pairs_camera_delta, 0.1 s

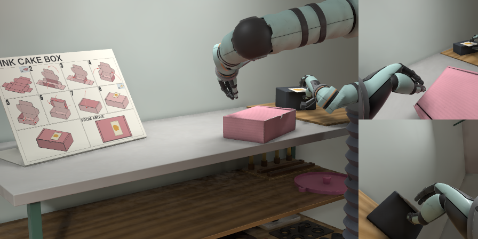R 451 -104 2005, -14 29 95, -9 -96 28, 32, tips 13 17 104, 17 62 105, 3 62 105. L 165 -74 1653, 41 75 52, 50 29 -82, 0, tips 13 -37 105, 17 -51 105, 3 -42 105. Base. Camera 385, -2 -98 -20

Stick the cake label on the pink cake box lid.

R: position x=+0 y=+0 z=+0 grip=-9 thumb thumb_x=+0 thumb_y=+4 thumb_z=+0 index index_x=+0 index_y=-4 index_z=+0 middle middle_x=+0 middle_y=-4 middle_z=+0 | L: position x=+0 y=+0 z=+0 grip=+1 thumb thumb_x=+0 thumb_y=+0 thumb_z=-1 index index_x=+1 index_y=+5 index_z=+0 middle middle_x=+0 middle_y=+0 middle_z=+0
